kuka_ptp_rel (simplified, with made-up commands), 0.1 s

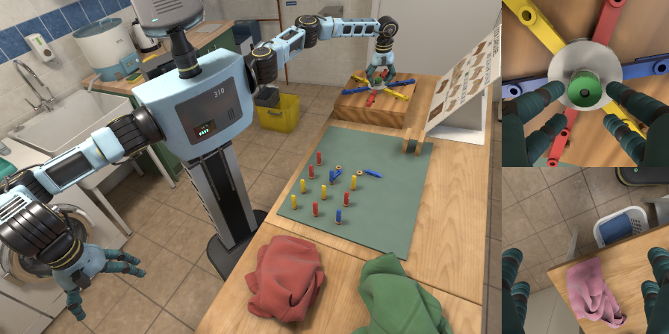R joints -54 85 72 114 -86 107 110, 361 -440 258, 0 0 -100, 0 100 0, 112, tips 19 -66 131, 19 66 131, -19 66 131, -19 -66 131. L joints 83 111 -97 60 -81 80 -10, 163 755 128, 0 0 -100, 74 67 0, 37, tips 18 26 131, 19 -27 131, -19 -26 131, -19 26 131. Torso joints 724. Base. Camera 802 -257 776, -66 32 -68, 58 79 -19

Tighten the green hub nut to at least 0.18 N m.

L: PTP_REL {A1 0.26, A2 -1.02, A3 -0.06, A4 -2.01, A5 0.13, A6 0.24, A7 11.22}
L: GRIP(36.5)
